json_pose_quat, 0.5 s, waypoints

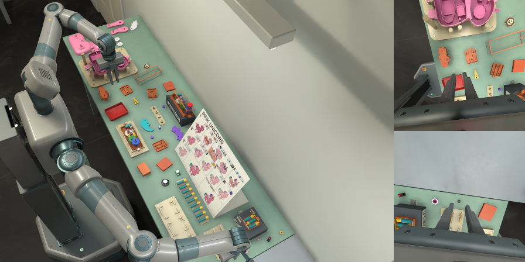R 492 -771 870, 0 1 -100, -100 0 0, 36. L 422 309 952, 0 -3 -100, 100 -1 0, 21. Base. Camera 101 -1072 2421, 31 49 -81, 88 -48 4
{"right": {"position": [0.492, -0.771, 0.870], "rotation": [0.002, -0.707, 0.708, 0.004], "gripper": 0.036}, "left": {"position": [0.422, 0.309, 0.952], "rotation": [0.008, 0.709, 0.705, -0.010], "gripper": 0.021}, "base": [0.000, 0.000, 0.000]}

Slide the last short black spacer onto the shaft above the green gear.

{"right": {"position": [0.493, -0.772, 0.842], "rotation": [0.001, -0.707, 0.708, -0.001]}, "left": {"position": [0.438, 0.428, 0.967], "rotation": [-0.002, 0.709, 0.705, 0.001]}}
